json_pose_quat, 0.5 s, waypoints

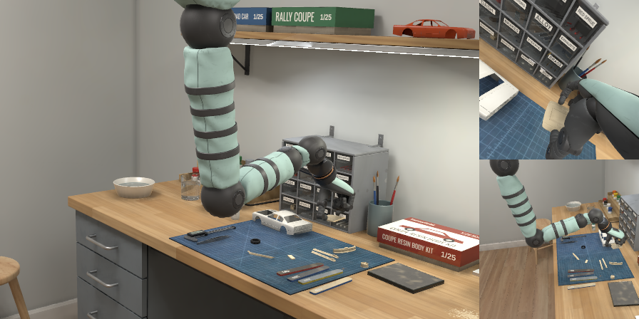R 487 53 76, 0 0 -100, 100 0 0, 31, tips 15 15 109, 24 78 110, 5 45 66, -12 42 58, -28 39 53. Base. Camera -833 -1074 581, 64 74 -20, 76 -65 3
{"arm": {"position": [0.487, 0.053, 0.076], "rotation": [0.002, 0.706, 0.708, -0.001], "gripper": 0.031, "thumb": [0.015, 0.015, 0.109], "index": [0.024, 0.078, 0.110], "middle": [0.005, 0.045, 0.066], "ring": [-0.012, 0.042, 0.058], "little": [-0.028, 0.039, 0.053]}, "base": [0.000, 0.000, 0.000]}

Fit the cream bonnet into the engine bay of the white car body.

{"arm": {"position": [0.487, 0.053, 0.075], "rotation": [0.002, 0.703, 0.711, -0.001], "gripper": 0.016, "thumb": [0.015, 0.019, 0.109], "index": [0.023, 0.073, 0.109], "middle": [0.005, 0.044, 0.065], "ring": [-0.012, 0.042, 0.057]}, "base": [-0.031, 0.035, 0.000]}
